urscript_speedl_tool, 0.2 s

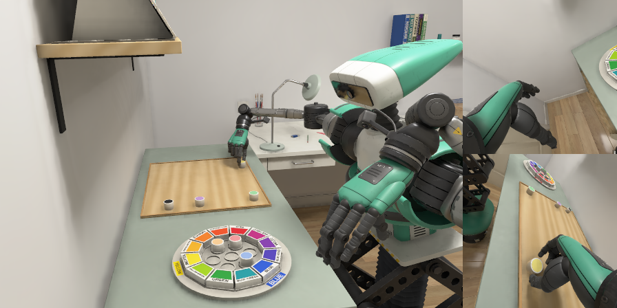R 32 532 1508, 0 100 0, -37 0 -93, 27, tips 15 17 124, 15 76 126, 6 43 74, -10 40 66, -21 39 60. L 185 315 496, 0 100 0, 91 0 42, 96, tips 15 12 123, 21 -106 124, 4 -106 125, -13 -107 122, -28 -104 102. Base. Camera 570, -1 32 95, 100 2 0

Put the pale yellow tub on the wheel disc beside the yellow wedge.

speedl(in_tool([0.003, 0.002, 0.013, 0.00, 0.00, 0.00]), a=5) # right
rq_move(183) # right
set_thumb([0.000, 0.000, 0.000]) # right
set_index([0.000, 0.000, 0.000]) # right
set_middle([0.000, 0.000, 0.000]) # right
set_ring([0.000, 0.000, 0.000]) # right
set_little([0.000, 0.000, 0.000]) # right
speedl(in_tool([0.000, 0.000, 0.000, 0.00, 0.00, 0.00]), a=5) # left
rq_move(0) # left
set_thumb([0.000, 0.000, 0.000]) # left
set_index([0.000, 0.000, 0.000]) # left
set_middle([0.000, 0.000, 0.000]) # left
set_ring([0.000, 0.000, 0.000]) # left
set_little([0.000, 0.000, 0.000]) # left
set_base([0.000, 0.000, 0.00])
